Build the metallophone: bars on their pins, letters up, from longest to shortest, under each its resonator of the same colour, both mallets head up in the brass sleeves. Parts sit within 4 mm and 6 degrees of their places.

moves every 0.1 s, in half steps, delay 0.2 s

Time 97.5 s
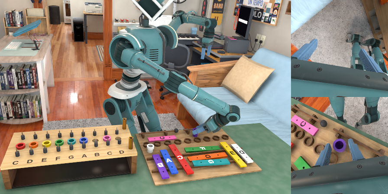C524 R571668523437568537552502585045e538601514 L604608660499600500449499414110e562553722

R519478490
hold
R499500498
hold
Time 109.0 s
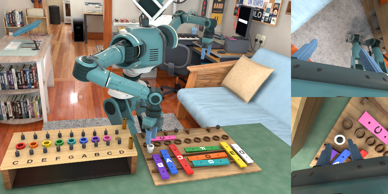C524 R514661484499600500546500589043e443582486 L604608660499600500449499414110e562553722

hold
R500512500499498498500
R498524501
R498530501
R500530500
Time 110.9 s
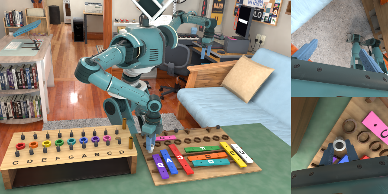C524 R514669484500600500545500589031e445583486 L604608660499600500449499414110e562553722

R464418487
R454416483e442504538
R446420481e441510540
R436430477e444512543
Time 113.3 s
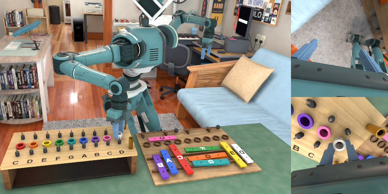C524 R479649471499600500546501589031e415586509 L604608660499600500449499414110e562553722

R500506500
hold
hold
R500500500500498500510
R500500500500498500508
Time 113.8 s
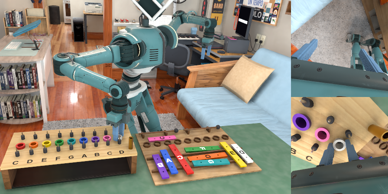C524 R479651471499600500546500589031e415586509 L604608660499600500449499414110e562553722

R500500500500500500500
hold
hold
hold
R500474500
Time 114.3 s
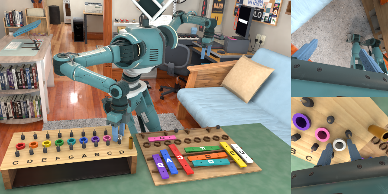C524 R479651471499600500546500589039e415586509 L604608660499600500449499414110e562553722

R504446500500502500500
R526436500500512500500
R556438498500522500500
R579456497500526500500
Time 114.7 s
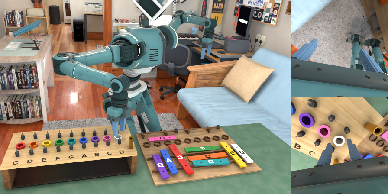C524 R482641471499600500549501587039e416585508 L604608660499600500449499414110e562553722

R591480498500528500500
R593508500500528500500
R592530498500528500500
R588542497500528500500
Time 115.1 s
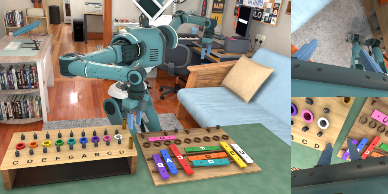C524 R501636471499600500566501575039e429582495 L604608660499600500449499414110e562553722

R588546497500528500500
R586548498499528498500
R586548498499528498500
R585548496499528498500e589498473 Le500500500
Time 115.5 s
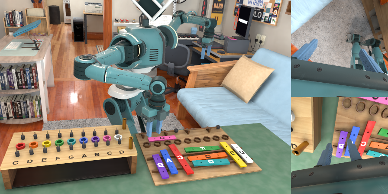C524 R520647470499600500581501559039e448581484 L604608660499600500449499414110e562553722

R585548496499526498500e589498480
R579542497499524498500
R569540499499522498500
R549536499499518498500
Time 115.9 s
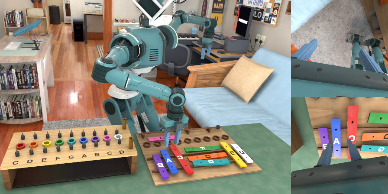C524 R539657470499600501591501541039e468581480 L604608660499600500449499414110e562553722

R528530499499514498500
R513516499
R504504498
hold
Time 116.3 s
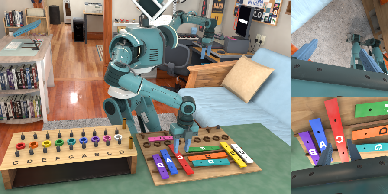C524 R547663470500600500595500531039e476583479 L604608660499600500449499414110e562553722

hold
R498512501
R498524501
R498532501
R500534500
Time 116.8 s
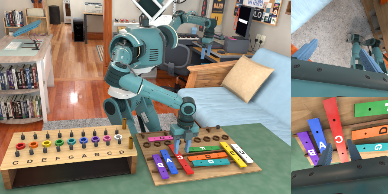C524 R547665470500600500595500532039e476584479 L604608660499600500449499414110e562553722

R500530500
R500522500
R500510500
hold
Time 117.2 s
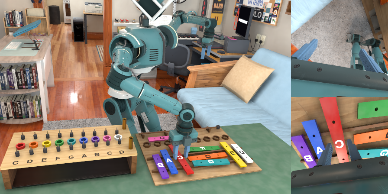C524 R547672470500600500595500532039e478587479 L604608660499600500449499414110e562553722

hold
R500500500499500503482
hold
R500500500500500500500
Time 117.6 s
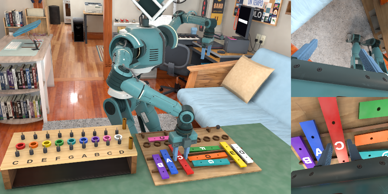C524 R547673470499600500595501532037e478587479 L604608660499600500449499414110e562553722

hold
hold
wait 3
R500476500500504500500
R496452500500510500500
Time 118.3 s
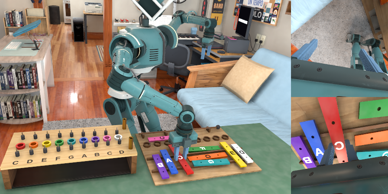C524 R547673470499600500595501532029e478587479 L604608660499600500449499414110e562553722

R480442498500520500500
R464444496500532500500
R456446493500536500500
R451450492502536499500
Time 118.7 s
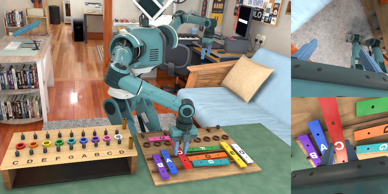C524 R543663470499600500598501520029e471583479 L604608660499600500449499414110e562553722

R450452495502536499500
R450450495501536502500
R449450493501536502500
R449452493500536500500
